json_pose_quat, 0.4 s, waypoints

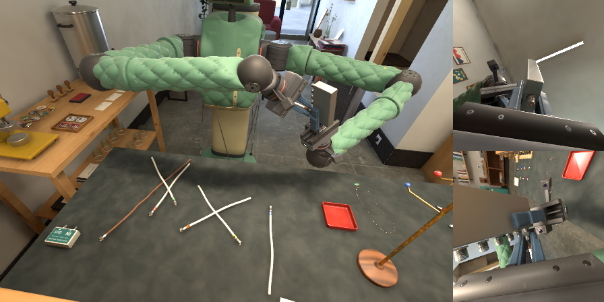R 649 305 1096, -25 81 -53, 36 -43 -83, 11. L 683 323 1120, 19 -32 93, -59 72 37, 22. Camera 1231 133 1407, -75 -8 -65, -14 99 3
{"right": {"position": [0.649, 0.305, 1.096], "rotation": [0.484, -0.846, -0.222, 0.020], "gripper": 0.011}, "left": {"position": [0.683, 0.323, 1.120], "rotation": [0.927, 0.184, 0.036, 0.324], "gripper": 0.022}}

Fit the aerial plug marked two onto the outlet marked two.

{"right": {"rotation": [0.485, -0.846, -0.222, 0.020], "gripper": 0.026}, "left": {"rotation": [0.928, 0.183, 0.035, 0.323], "gripper": 0.000}}
